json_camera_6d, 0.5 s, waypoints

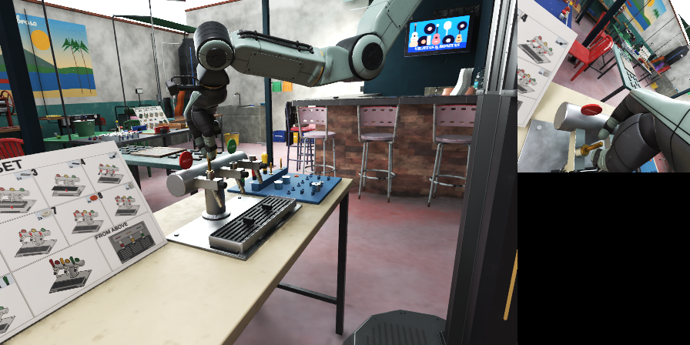R -127 -53 753, 17 91 37, -53 -23 82, 7, tips 19 37 148, 21 75 150, 8 53 89, -14 48 79. Base. Camera 1149, -4 -97 -25
{"arm": {"position": [-0.127, -0.053, 0.753], "rotation": [-0.832, 0.335, -0.442, -0.526, -0.228, 0.819], "gripper": 0.007, "thumb": [0.019, 0.037, 0.148], "index": [0.021, 0.075, 0.150], "middle": [0.008, 0.053, 0.089], "ring": [-0.014, 0.048, 0.079]}, "base": [0.000, 0.000, 0.000]}

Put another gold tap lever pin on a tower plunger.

{"arm": {"position": [-0.083, -0.098, 0.797], "rotation": [-0.813, 0.339, -0.473, -0.556, -0.211, 0.804], "gripper": 0.010, "thumb": [0.019, 0.036, 0.149], "index": [0.021, 0.077, 0.150], "middle": [0.008, 0.053, 0.089], "ring": [-0.014, 0.049, 0.081]}, "base": [0.000, 0.000, 0.000]}
